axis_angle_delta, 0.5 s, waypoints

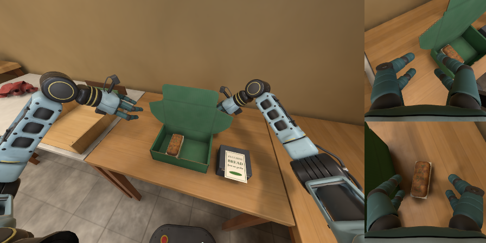R 614 -121 111, 22 55 -80, 86 -50 -11, 88, tips 19 -52 131, 19 52 131, -19 53 131, -19 -53 131. L 501 231 212, 50 -50 -71, -71 -70 0, 40, tips 19 28 131, 19 -28 131, -19 -28 131, -19 28 131. Base. Head 4 45. Camera 135 8 527, 70 5 -71, 8 -100 0

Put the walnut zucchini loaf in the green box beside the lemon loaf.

right position: -0.3 1.8 -1.3; rotation: 0.13 -0.33 0.94 3.0; gripper: 8.8; thumb: 0.0 0.0 0.0; index: 0.0 0.0 0.0; middle: 0.0 0.0 0.0; ring: 0.0 0.0 0.0
left position: 0.0 0.0 0.0; gripper: 4.0; index: 0.0 0.0 0.0; middle: 0.0 0.0 0.0; ring: 0.0 0.0 0.0
base: 0.0 0.0 0.0
